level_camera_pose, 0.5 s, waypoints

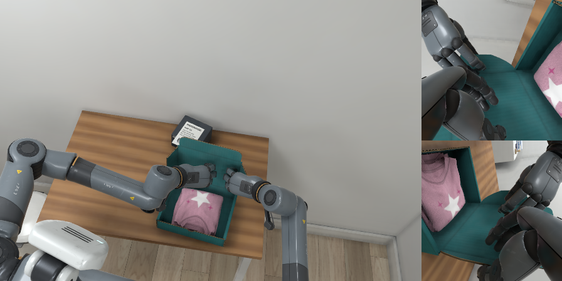R 184 1141 674, 15 71 69, -98 0 21, 33, tips 17 22 124, 26 72 125, 6 72 125, -15 71 120. L 46 1141 696, 3 72 69, -100 0 4, 33, tips 17 -22 124, 26 -71 124, 6 -72 124, -15 -72 121. Base. Camera 1323, 6 81 59, 100 -8 0
R546785419515571569402500521033t500500500i500500500m500500500r500500500 L512785424503572569400500504033t500500500i500500500m500500500r500500500 B500500500

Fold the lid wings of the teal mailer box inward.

R546785417515573567402500522041t500496500i500504500m500504500r500505501 L512785423502573568400501502042t500504500i500495500m500496500r500496500
